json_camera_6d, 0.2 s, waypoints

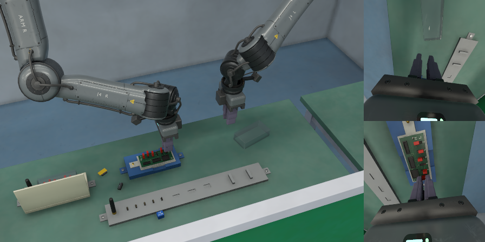R -47 79 1220, 2 71 70, -32 -66 68, 9. L 152 -11 1222, 1 71 70, 31 66 -68, 17. Base. Camera 969, -1 -71 -70
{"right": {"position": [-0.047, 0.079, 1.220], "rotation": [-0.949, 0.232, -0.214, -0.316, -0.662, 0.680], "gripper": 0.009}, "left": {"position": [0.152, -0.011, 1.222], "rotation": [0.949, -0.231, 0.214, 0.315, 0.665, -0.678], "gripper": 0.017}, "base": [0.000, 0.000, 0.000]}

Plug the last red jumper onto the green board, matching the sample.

{"right": {"position": [-0.046, 0.083, 1.223], "rotation": [-0.948, 0.241, -0.207, -0.317, -0.666, 0.675], "gripper": 0.006}, "left": {"position": [0.152, -0.011, 1.222], "rotation": [0.949, -0.232, 0.214, 0.315, 0.664, -0.678], "gripper": 0.017}, "base": [0.000, 0.000, 0.000]}
